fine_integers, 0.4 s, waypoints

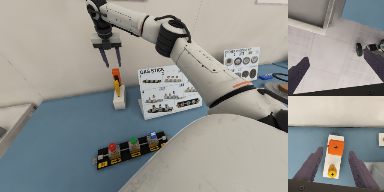R 670 -287 1128, 25 -16 -95, -54 -84 0, 60. L 329 501 1210, 0 0 -100, 0 -100 0, 128. Base. Head -41 41. Camera 133 -56 1365, 56 -50 -66, -66 -75 0
67039,-28672,112809,29013,-8537,4419,6028,32879,50080,120954,31407,-4,5,12800,0,0,0,-7212,7217

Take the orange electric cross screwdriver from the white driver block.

68652,-29783,108882,29029,-8549,4383,5728,32881,50081,120957,31408,-4,5,12800,-6,0,0,-7196,7210
